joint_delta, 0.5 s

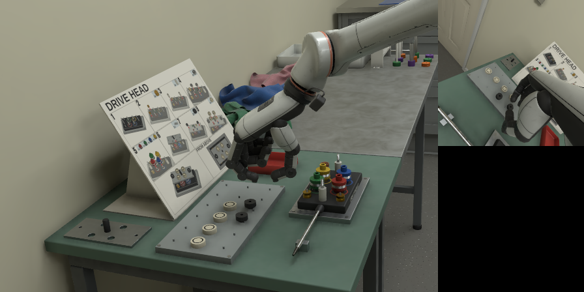R joints 35 -2 115 15 43 -62, 532 -243 93, -2 -7 -100, 100 -5 -2, 10, tips 24 44 155, 25 90 156, 9 61 105, -14 57 93, -31 56 85. Torso joints 357. Base. Camera 444 875 599, 15 -93 -35, -99 -12 -9

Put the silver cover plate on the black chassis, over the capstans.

R340599407241408966499t500500500i500499500m500500500l500500500 B500500500
